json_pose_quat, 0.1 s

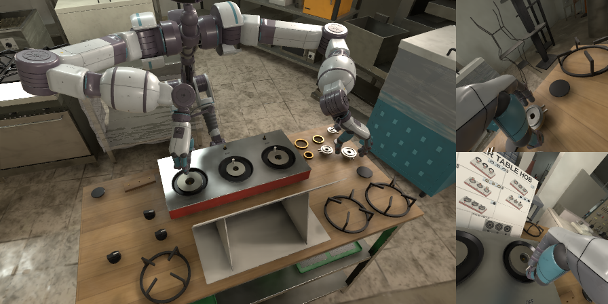R 677 -181 111, 10 -4 -99, 86 -51 10, 0, tips 21 46 153, 24 69 155, 9 56 79. L 748 497 28, 0 0 -100, -41 -91 0, 73, tips 22 -11 153, 34 -104 154, 9 -105 154. Base. Camera 1336 -237 817, -68 22 -70, 33 94 -2
{"right": {"position": [0.677, -0.181, 0.111], "rotation": [0.039, 0.867, 0.495, 0.033], "gripper": 0.000, "thumb": [0.021, 0.046, 0.153], "index": [0.024, 0.069, 0.155], "middle": [0.009, 0.056, 0.079]}, "left": {"position": [0.748, 0.497, 0.028], "rotation": [0.001, -0.978, 0.207, -0.002], "gripper": 0.073, "thumb": [0.022, -0.011, 0.153], "index": [0.034, -0.104, 0.154], "middle": [0.009, -0.105, 0.154]}, "base": [0.000, 0.000, 0.000]}

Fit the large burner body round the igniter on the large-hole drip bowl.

{"right": {"position": [0.677, -0.181, 0.104], "rotation": [0.039, 0.867, 0.495, 0.032], "thumb": [0.024, 0.064, 0.147], "index": [0.027, 0.053, 0.148]}, "left": {"position": [0.748, 0.497, 0.027], "index": [0.034, -0.105, 0.154], "middle": [0.009, -0.106, 0.154]}}
